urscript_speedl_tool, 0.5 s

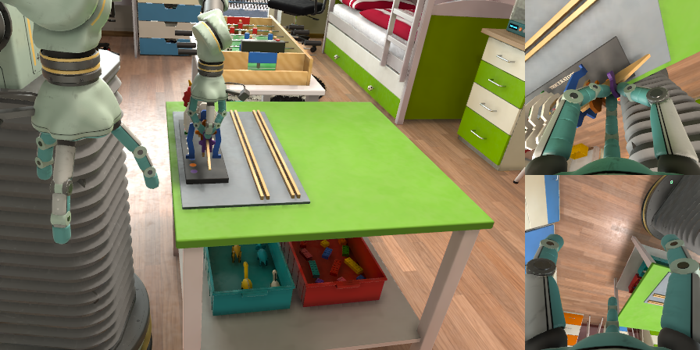R -192 332 492, 0 100 0, 2 0 100, 142, tips 0 -82 147, 71 41 147, -71 41 147. L -96 510 1067, -2 100 -1, 20 0 -98, 9, tips 0 16 145, 9 -7 144, -8 -7 144. Base. Camera 650, 4 51 86, 100 -9 0

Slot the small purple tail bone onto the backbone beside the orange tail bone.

speedl(in_tool([0.001, 0.000, 0.000, 0.00, 0.00, 0.00]), a=5) # right
rq_move(0) # right
set_thumb([0.000, 0.000, 0.000]) # right
set_index([0.000, 0.000, 0.000]) # right
set_middle([0.000, 0.000, 0.000]) # right
speedl(in_tool([-0.008, -0.004, -0.161, 0.00, 0.00, 0.00]), a=5) # left
rq_move(164) # left
set_thumb([0.000, 0.035, 0.002]) # left
set_index([0.037, -0.019, 0.002]) # left
set_middle([-0.038, -0.019, 0.002]) # left
set_base([0.000, 0.000, 0.000])
